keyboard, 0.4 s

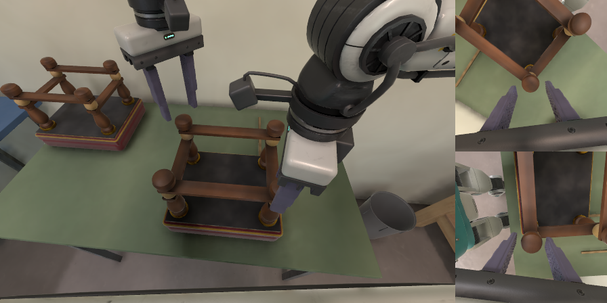R 97 311 155, 0 100 0, 31 0 95, 58. L -107 270 336, -1 100 0, -75 -1 -66, 58. Base. Camera 540, 0 79 62, 100 0 0

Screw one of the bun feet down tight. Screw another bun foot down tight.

R> f1 L> f17 q36 l1
